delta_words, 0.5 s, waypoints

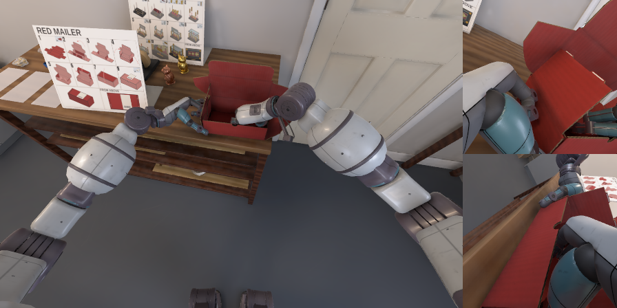R 64 543 496, 1 87 49, -99 -4 10, 48, tips 16 11 152, 20 105 154, 9 54 92. L -92 528 509, 89 43 -14, -19 8 -98, 76, tips 18 1 154, 29 -47 85, 1 -143 155. Base. Camera 1345, 0 84 54, 100 0 0

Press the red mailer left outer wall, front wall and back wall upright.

R right 1 down 16 away 1 tipnear 1 tipright 1 close 1t506501501i501501501m500500500 L up 4 away 1 tipaway 0 close 16t504488501i500500500m504512503 B500500500
